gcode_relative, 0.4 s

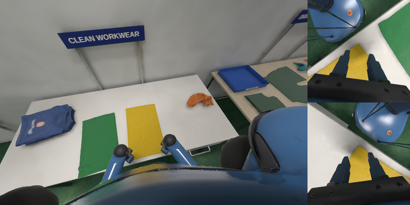R 255 -142 890, 1 0 -100, -70 71 0, 44. L 254 134 890, 0 0 -100, 71 70 0, 43. Base. Head -12 55. Camera 100 -15 1751, 56 -12 -82, -21 -98 0

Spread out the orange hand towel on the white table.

T1 G91 G1 X0.1 Y-0.2 Z2.7
T2 G91 G1 X-0.3 Y0.6 Z1.7
